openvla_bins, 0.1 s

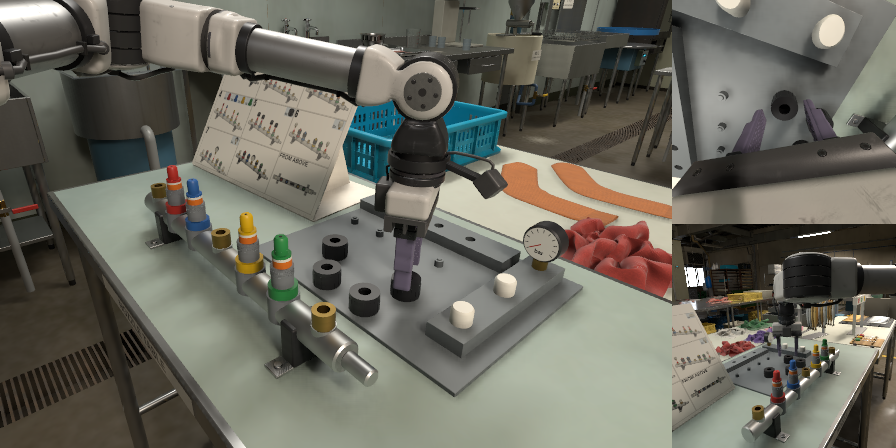R 91 55 573, -2 90 44, -33 41 -85, 54. Base. Camera 351, 1 -89 -45

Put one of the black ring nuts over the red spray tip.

128 133 131 128 128 128 125 128 128 128
